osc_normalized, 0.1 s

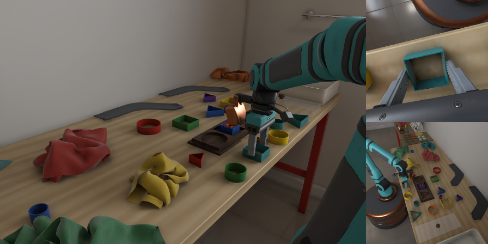R 202 -333 30, 0 0 -100, 34 94 0, 67. Camera 161 527 462, 29 -87 -39, -94 -33 3

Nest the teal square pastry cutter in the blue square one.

[-0.001, 0.000, -0.011, -0.007, -0.009, 0.000, -0.17]
